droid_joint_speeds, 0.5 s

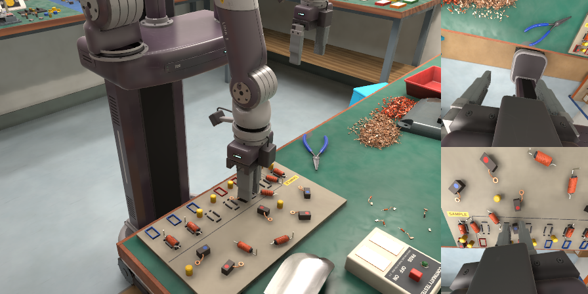R joints -7 37 30 96 -1 17 -5, 425 -146 42, 0 0 -100, 22 -97 0, 19. L joints 7 3 15 139 0 24 -7, 288 216 202, -1 0 -100, 0 -100 0, 94. Torso joints 686. Base. Camera 819 -596 526, -61 58 -54, 69 72 -1

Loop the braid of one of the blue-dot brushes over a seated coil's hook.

[0.00, 0.06, 0.02, -0.04, 0.04, -0.05, -0.04, 0.79, 0.00, 0.00, 0.00, 0.00, 0.00, 0.00, 0.00, 0.00, 0.000, 0.000, 0.000, 0.000]
